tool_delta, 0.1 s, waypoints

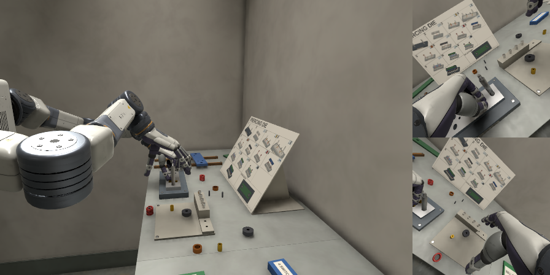R -118 265 731, 1 100 0, 97 -1 25, 96, tips 15 -12 123, 21 106 124, 4 106 125, -13 107 122, -28 104 102. L -143 373 952, 5 98 -19, -100 5 0, 0, tips 16 -39 125, 17 -51 126, 6 -43 73, -10 -40 64, -21 -39 58. Base. Camera 1209, 0 22 98, 100 0 0

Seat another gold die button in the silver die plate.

R500502502500500499500t500500500i500500500r500500500 L486506524499500500500t499490497i501511497m500500496r500500496l501500497 B500500500
